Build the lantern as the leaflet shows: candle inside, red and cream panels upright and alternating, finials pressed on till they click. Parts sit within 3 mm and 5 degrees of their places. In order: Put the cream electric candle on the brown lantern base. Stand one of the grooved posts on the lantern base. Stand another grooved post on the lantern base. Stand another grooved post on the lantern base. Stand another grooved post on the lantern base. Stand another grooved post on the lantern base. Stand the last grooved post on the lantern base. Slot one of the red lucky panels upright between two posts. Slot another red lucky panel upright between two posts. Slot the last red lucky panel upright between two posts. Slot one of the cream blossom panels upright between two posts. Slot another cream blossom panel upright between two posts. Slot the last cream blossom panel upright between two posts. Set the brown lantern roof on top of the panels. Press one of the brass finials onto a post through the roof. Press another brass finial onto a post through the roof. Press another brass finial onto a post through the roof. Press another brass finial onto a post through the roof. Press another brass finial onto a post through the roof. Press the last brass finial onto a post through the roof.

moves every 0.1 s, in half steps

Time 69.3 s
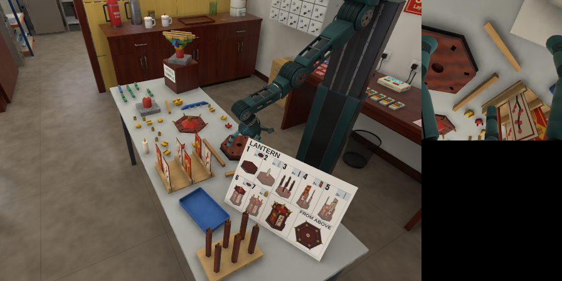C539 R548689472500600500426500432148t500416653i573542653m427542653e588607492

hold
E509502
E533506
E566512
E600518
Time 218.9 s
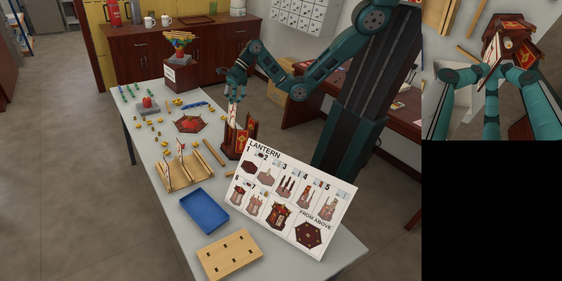C539 R532646503497600499588503548000t500489652i506503651m495503651e601626498

R500540500t501522487m521482481
R500552500t501522487m521482481
R500562500t501522487m521482481
R500570500t501522487m521481481
R500572500499500502500t501522487m521481481
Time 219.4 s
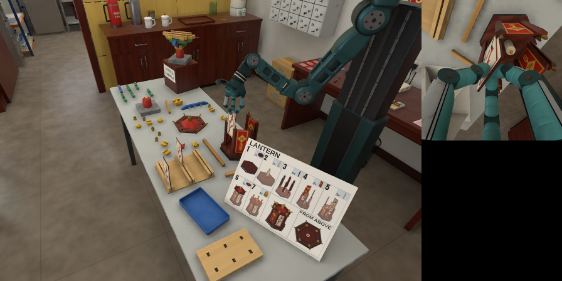C539 R532661503498600499588502548000t500489652i506503651m495503651e607629496

R500570500t501522487m521481481
R502568501t501522487m521481481
R500564500t501522487m521481481
R500554500t501522487m520481481
R500544500t501522487m524486480
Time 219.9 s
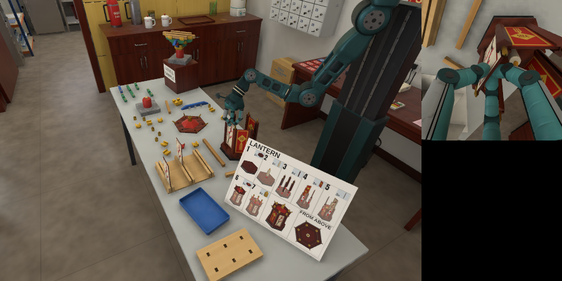C539 R532677503497600499588503548000t500489652i506503651m495503651e611631495

R500532500t501522487
R500522500t501522487
R500510500t501522487
Rt501522487
Rt501522487
Rt501522487
Rt501517491i482489486m519489486
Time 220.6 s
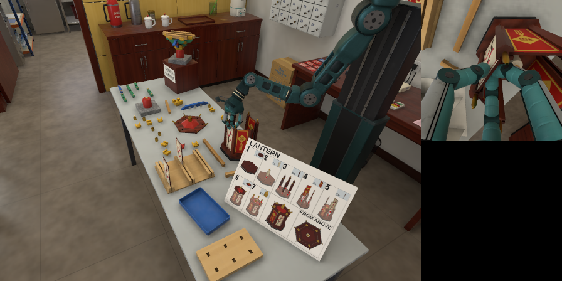C539 R531681503497600499588503548000t500488653i506503652m494503651e612631495

Rt500506497i493496496m507496496
R501498498t500499500i501500500m499500500
Rt500499500
R500496500t500499500i501501500m499501500
R500484500t500499499i502501499m498501499
R500470500t500495499i506503500m494504500
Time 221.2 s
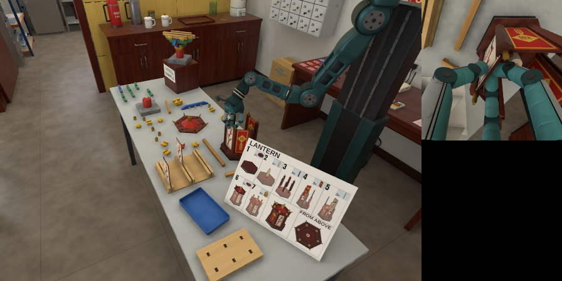C539 R532679503497600499588503548006t500485653i509505652m492505652e612631495

R498448499t500489499i513507500m487508500
R497436497t500485500i516509501m484509501
R487440486501500498500t500487500i514508500m486508500
R477460470t500494500i509505500m491505500
R457484446499500496500t500498500
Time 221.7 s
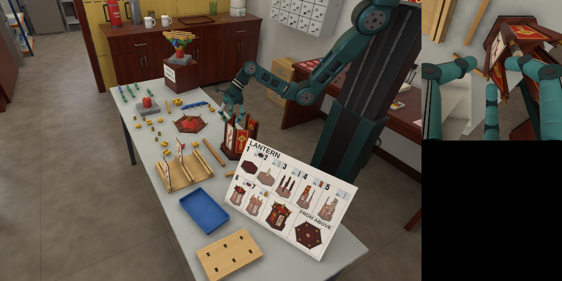C539 R528666498498600499588503548044t500469652i526515652m474515652e608630495

R441504424
R429518408501500496500
R428528404
R436528411502502501500
R449524425
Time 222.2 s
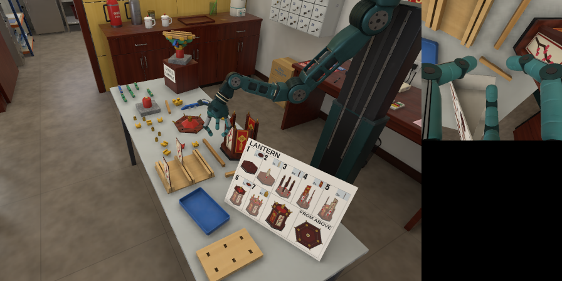C539 R512672476501600500588499547046t500468652i527516652m473516652e593622487

R465516448
R480510469
R491506487
hold
hold
hold
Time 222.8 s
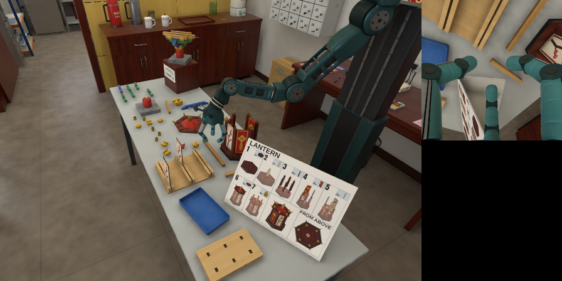C539 R508674470500600500588500547046t500468652i527516652m473516652e589619483

B503500500
B513500500
B527500500
B541500500
B552500501
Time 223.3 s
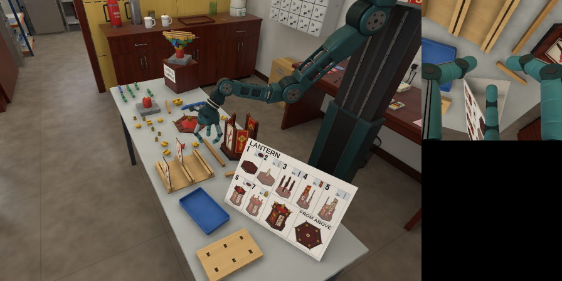C539 R501673466499600499588501547046t500468652i527516652m473516652e581619479

B560500501
B564500501
B564500500
B561500500
B553500500
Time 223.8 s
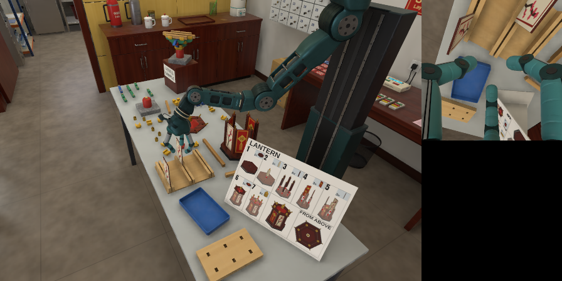C539 R471674450500600500588500547046t500468652i527516652m473516652e553619464

B543500501
B531500501
B517500500
hold
hold
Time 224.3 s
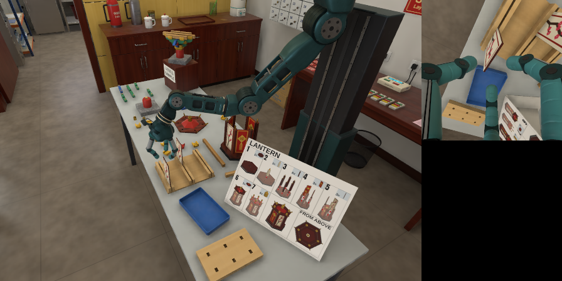C539 R458674443500600500588500547046t500468652i527516652m473516652e541619457

hold
hold
hold
hold
hold
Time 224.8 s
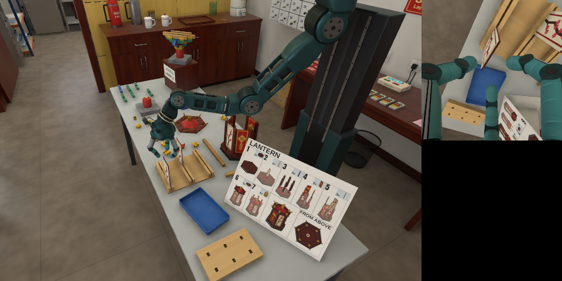C539 R459674444500600500588500547046t500468652i527516652m473516652e541619457

hold
hold
hold
hold
hold
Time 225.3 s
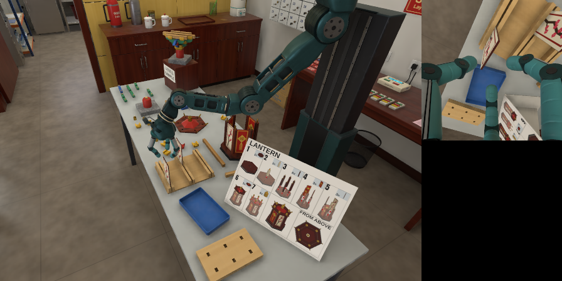C539 R460674444500600500588500547046t500468652i527516652m473516652e541619457

hold
hold
R499510502t500505500i497498500m503498500
R499524502
R498544501t500505500i497498500
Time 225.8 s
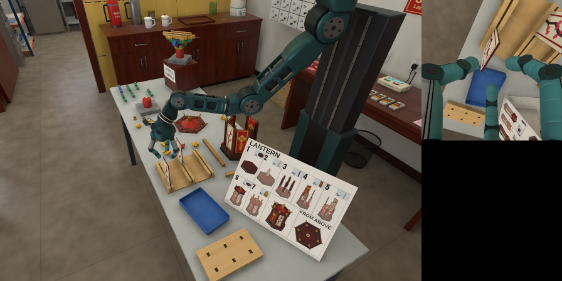C539 R459676444500600500588500547041t500472652i525515652m475515652e541619457

R498558499t500505500i497498500m503498500
R500552500t500505500i497498500m503498500
R502536501t500505500i497498500
R502518501t500505500i497498500m503498500
R500510500t500505500i497498500m503498500
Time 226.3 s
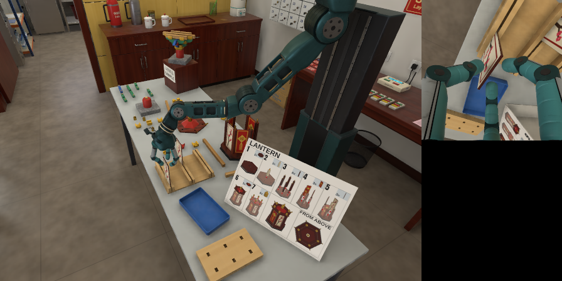C539 R459687444500600500588500547029t500480652i521512652m479512652e540618457

Rt500505500i497498500
Rt500505500i497498500m503498500
Rt500505500i497498500m503498500
Rt500505500i497498500m503498500
Rt500505500i496498500m503498500
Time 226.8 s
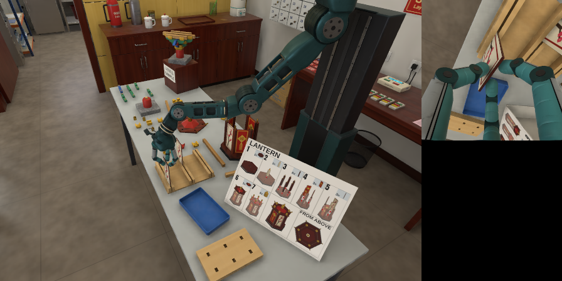C539 R459687444500600500588500547017t500488652i516510652m483510652e540618457

Rt500505500m503498500
Rt500505500i496498500m503498500
Rt500500499i496498500m504498500
Rt500499499i495497500m499500500
Ri495497499
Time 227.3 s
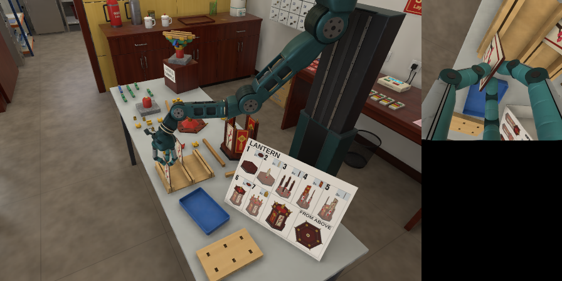C539 R459687444500600500588500547011t500489653i513507653m486508653e540618457

Rt500511496i491495495m509495495
Rt500519490i483490488m519489488
Rt500524486i477486482m525485483
Rt500524485m520488486
Rt500523486i482489487m516490489
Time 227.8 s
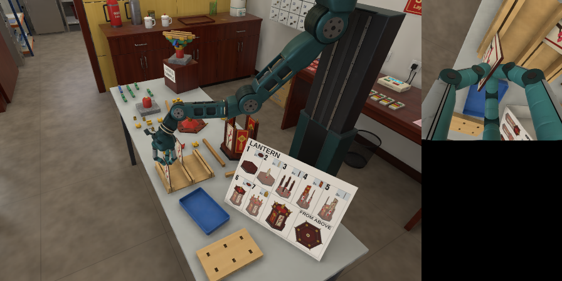C539 R459687444500600500588500547001t500489653i507504650m493504649e540618457

Rt500524486i484489488m515490490
R500498500i484489488m514490490
R500486500t500524485i485488488m514490490
R500468500i485488488m514489490
R502440501i485487488m513489490
R503414503t500525485i486487488m513488490
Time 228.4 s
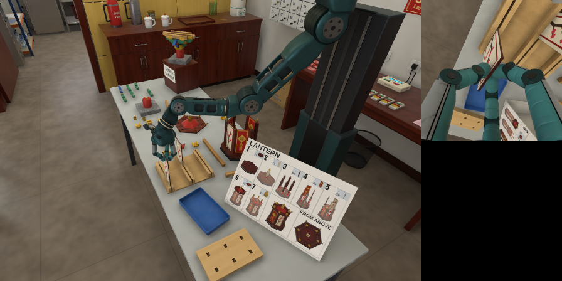C539 R459678444500600500588501547001t500489653i507504650m493504649e541619457

R510390507500496500500i486487488m513488490
R521380513500494500500i487486488m512488489
R532378520499490502500t500525484i487486488m512487490
R537380523499488502500i487485489m512487490
R541380524501486504500i488485489m511487490
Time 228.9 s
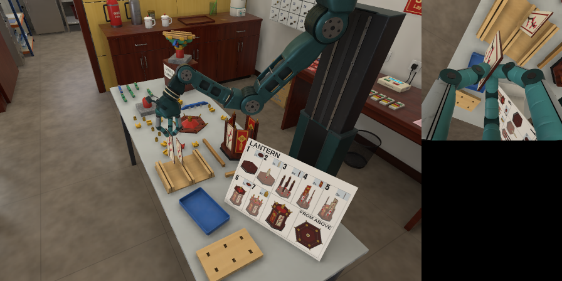C539 R466648448497600499584503554001t500489653i507504650m493504649e542620459

R543380525500486506500t500526484i488485489m511487490
R543382525502486509500i488485489m511487491
R543386525502486509500i489485489m510487490
R539398522501488511500t500526483i489485489m510486490
R534416518502490509500i490485490m510486491
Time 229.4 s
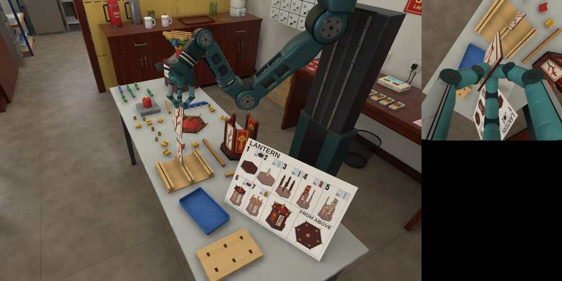C539 R477620454487599499577511563001t500489653i507504650m493504649e539617463

R523440513502492507500i490484490m509486491
R512462508501496504500i490484490m509486491
R505482504i491484490m509486492
Rt500527483i491484491m508486492
Ri491484491m508486492
Ri492484491m508486492
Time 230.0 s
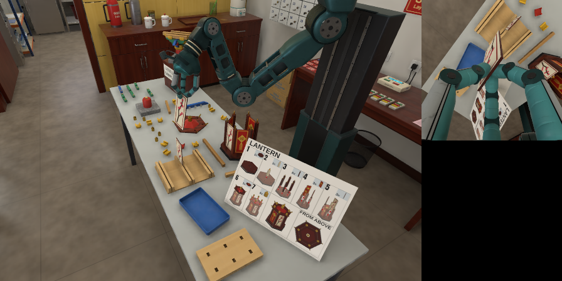C539 R479613456484599499575513565001t500489653i507504650m493504649e536615465

Rt500527482i492484491m507486492
Ri493483491m507485492 B499500503
Ri493483491m506485492 B498500510
Ri493484491m506485493 B496500518
Ri493484492m506485493 B494500525
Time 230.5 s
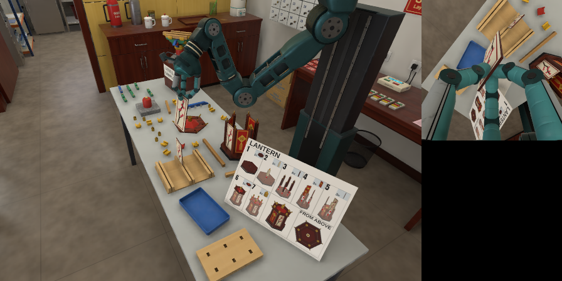C539 R480613452484599499573512567001t500489653i507504650m493504649e537615464

Ri493484492m506485493 B492500532
R503498499i493484492m505484493 B490500539
Ri493484492m505484493 B489500545
R503500499502498501500t500528481i493484492m505484493 B487499552
R501500498i493484492m505484493 B486499558
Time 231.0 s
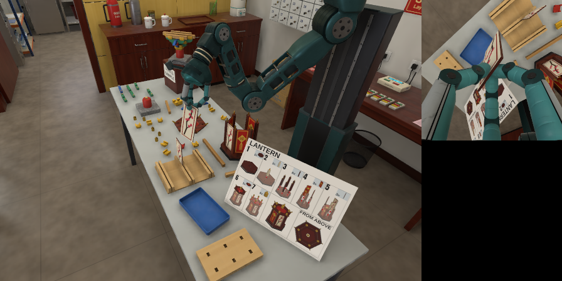C539 R490613435484599497561512578001t500490653i507504650m493504649e543615456

R501500498500500500500i493484492m505484493 B484499563
Ri493484492m505484493 B483499567
Ri493484492m505484493 B482499573
Ri493484492m505484493 B481499577
R503500500i493484492m505484493 B480498580
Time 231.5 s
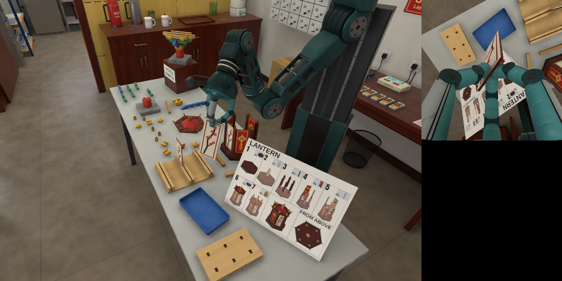C539 R510613411486599493540512591001t500490653i507504650m493504649e556615445

Ri493484492m505484493 B479498584
Ri493484492m505485493 B479498585
Ri494484492m505485493 B478498586
Ri494484492m505485493 B478498588
Ri494484492m505485493 B478498589
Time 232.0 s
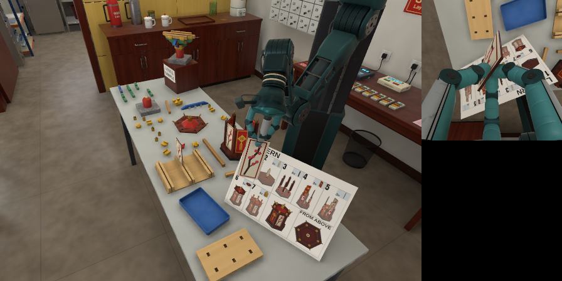C539 R542613389488599489510512599001t500490653i507504650m493504649e575615436

Ri494484492m504485493 B478498589
Ri494484492m504485493 B478498588
Ri494484492m505485493 B478498588
Rt500524486i481489485m518489487 B479498585
B479498582
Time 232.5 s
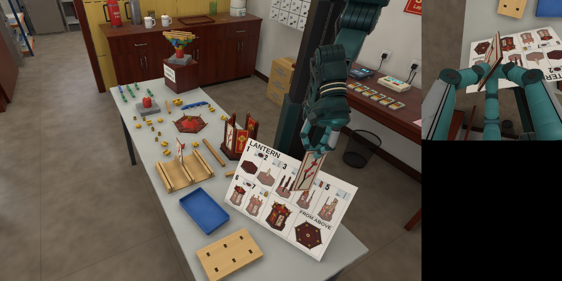C539 R580613379492599486479512597001t500489653i507504650m493504649e597615433

B480498580
B481498576
B482498572
B483498567
R498500500 B485499562
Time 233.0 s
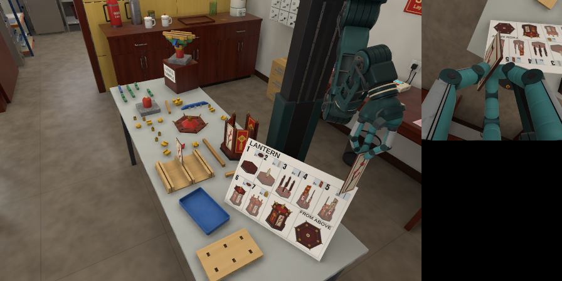C539 R613613380496599484454512588001t500489653i506504649m493504649e615615437

B486499556
B488499551
B489499546
R498500498 B491499539
B492499532
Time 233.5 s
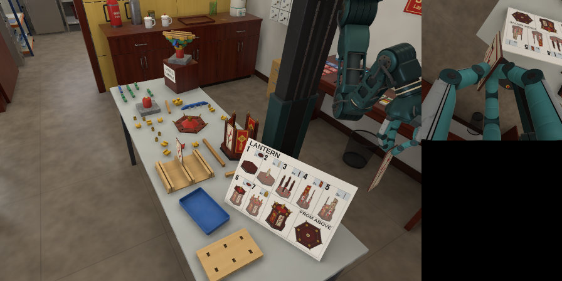C539 R632613385499599484440512579001t500489653i506504649m493504649e626615441

B494499525
B496499518
R498500500 B498499511
R498500499 B498499504
B494499501
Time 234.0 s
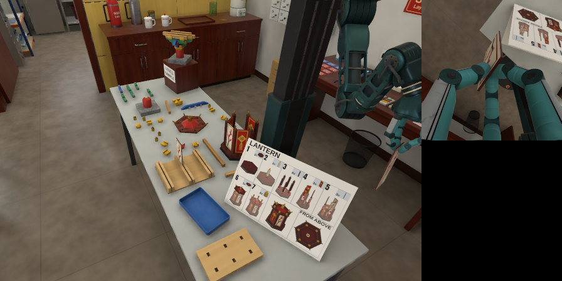C539 R637613387500599484437512576001t500489653i506504649m493504649e629615443

B487499500
B479499499
B471499496
B464500493
B456500492
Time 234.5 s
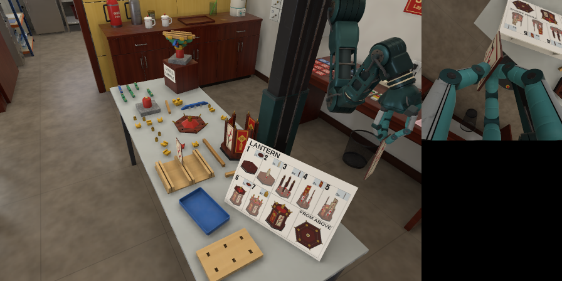C539 R632613399500599484436512576001t500489653i506504649m493504649e625615454

B450500493
B444500494
B440501493
B434501493
B431501495
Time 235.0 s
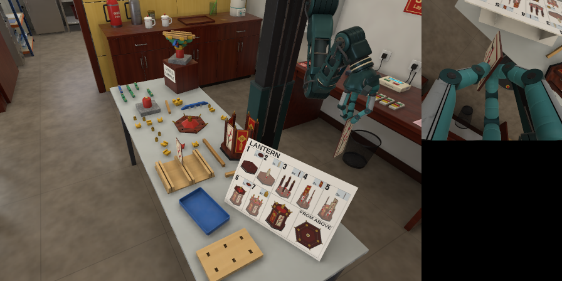C539 R617613425500599484436512576001t500489653i506504649m493504649e610615480

B427501496
B425501496
B425501497
Rt500525485i482488486m517489487 B424501498
B424501498
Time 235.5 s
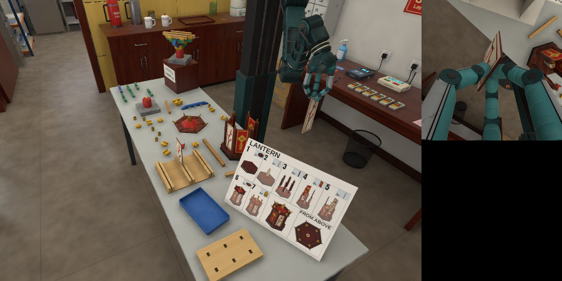C539 R598613460500599484437512577001t500489653i506504650m493504649e592615514

B426501499
B428501500
B432501500
Ri482488486m517489487 B436501500
Ri482488486m517489487 B440501501
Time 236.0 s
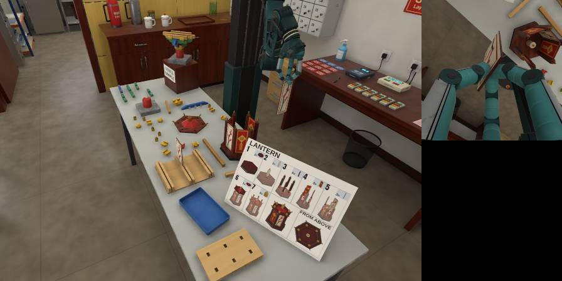C539 R581613492500599484438513577001t500489653i506504650m493504649e576615546

Ri482488486m517489487 B445501502
Ri482488486m517489487 B451501502
Ri482488486m517489487 B458501502
Ri483488486m517489487 B465501502
Ri483488486m517489487 B472501502
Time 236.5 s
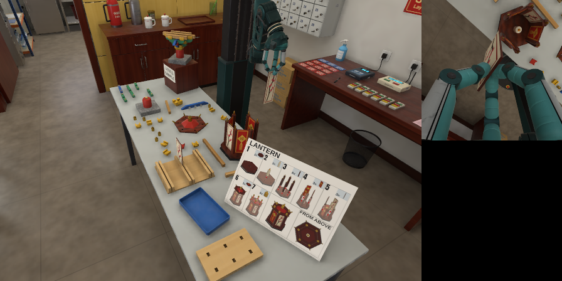C539 R571613513500599484438513577001t500489653i506504650m493504649e565615568

Ri483488486m517489487 B480501502
Ri483488486m517489487 B488501502
Ri483488486m517489487
Ri483488486m517489487
Ri483488487m517489487
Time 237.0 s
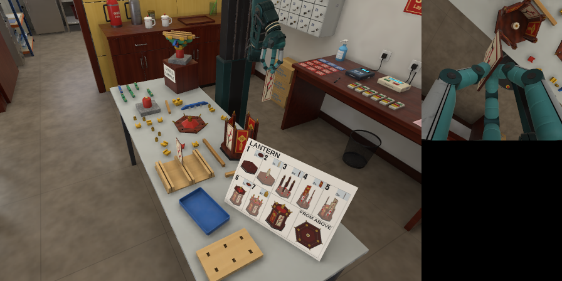C539 R570613516500599484437512577001t500489653i506504650m493504649e563615573

Ri483488487m517489487
Ri483488487m517489487
Ri483488486m517489486
Ri483488486m517489486
Ri483488486m517489486
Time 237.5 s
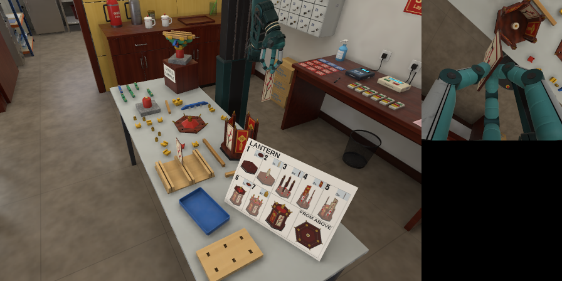C539 R570613516500599484437512577001t500489653i506504650m493504649e563615573

Ri483488487m517489487
Ri483488487m517489487
Ri483488486m517488486 B500500500
R495504495502496501500i483488486m517488486
R489510487504492499500i483488486m517488486
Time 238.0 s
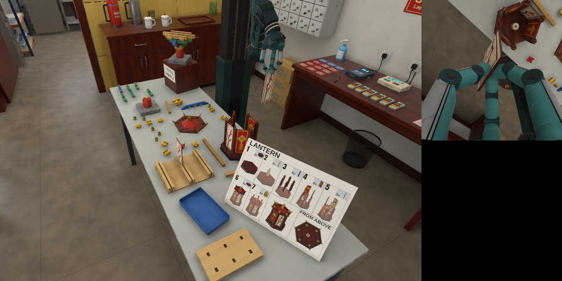C539 R569614515500599485436511576001t500489653i506504650m493504649e562615573

R477522469509482498500i483488487m517488487
R463534453515470500500i483488487m517488487
R454548445515464500500i483488486m517488486
R454558447513462499500i483488486m517488486
R465566460509470498500i483488486m517488486
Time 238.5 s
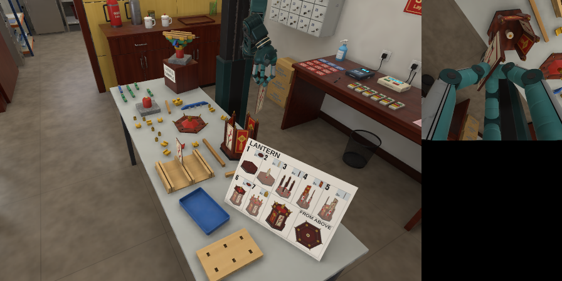C539 R560625504503600497418504557001t500489653i506504650m494504649e555609568

R477568476504482499500i483488486m517488486
R490558491500492500500i484488487m517490487
R498540499t500526484i482490486
R500520500
R500508500
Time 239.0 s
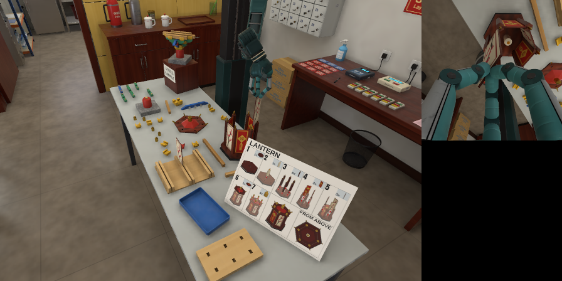C539 R558636502504600498415504552000t500489654i506503649m494503648e554609569

hold
hold
R498500506
R497500510
R498504508
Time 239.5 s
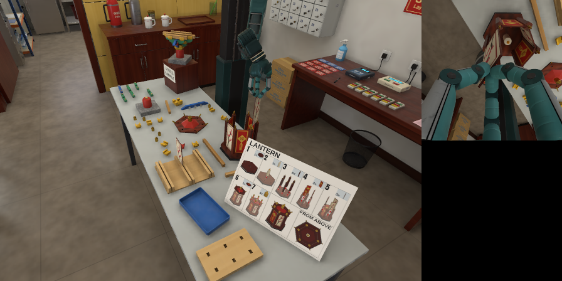C539 R557637503504600498415504552000t500489654i506503649m494503648e554610570

R499506502
R498516499
R498522499
R500520500
R502516501
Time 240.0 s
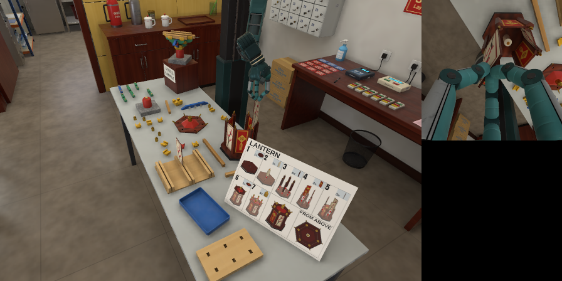C539 R557641503504600498415504552000t500489654i506503649m494503648e554612571

R502512501
R499510502
hold
R500502500
hold
hold
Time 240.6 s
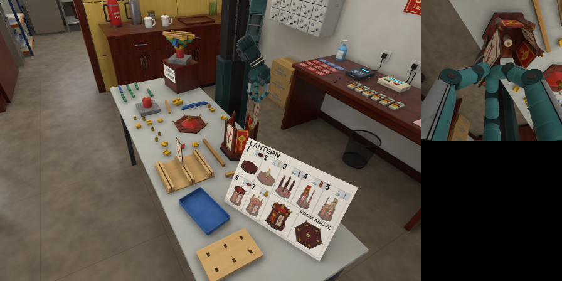C539 R557643503504600498415504552000t500489654i506503649m494503648e554612572

R501510498502500501500
R501524496504500501500
R503540495504500501500
R503552495504500501500
R502562499
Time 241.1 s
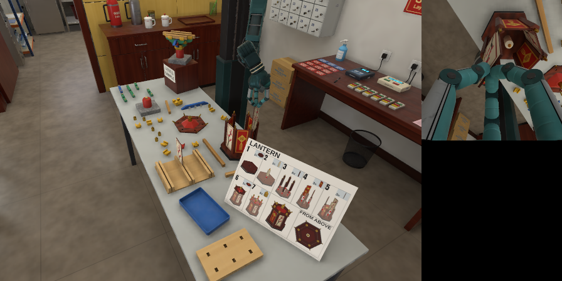C539 R558650502503600501415502552000t500489654i506503649m494503648e555613572

R500568500
R500572500
R500572500
R500568500
R499564502
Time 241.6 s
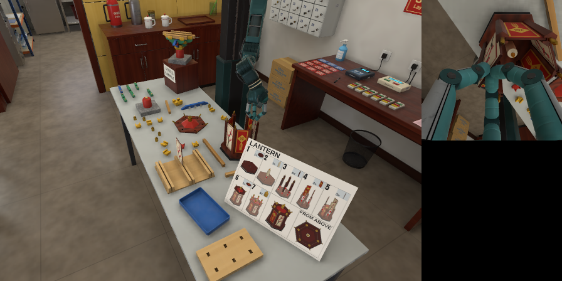C539 R558668502503600502415501552000t500489654i506503649m494503648e556615574

R500554500
R500544500
R500530500
R500522500
hold
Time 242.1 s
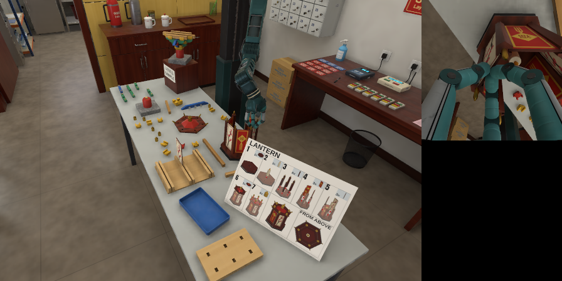C539 R558679502503600502415502552000t500489654i506503649m494503648e556615574

hold
hold
Rt500520488i486492490m513493491
R500500500t500507497i495497497m505497497
R500498500t500499500i501500500m499500500
R500496500t500499500i501501500m499501500
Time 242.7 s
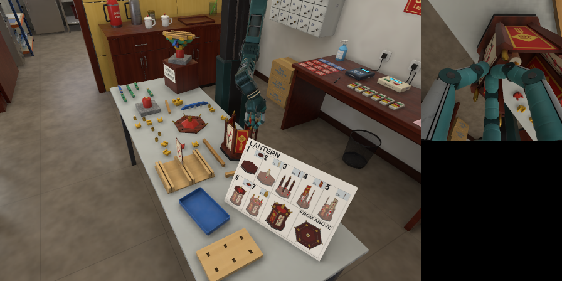C539 R558678502503600501415502552003t500487654i507504649m493504649e556615574

R500482500t500499500i501501500m498501500
R502462501t500499499i502501500m498501500
R503434503t500494499i505503501m495503501
R510418509500498500500t500488499i512507502m487507503
R529424524499496502500t500485499i517510502m482510503
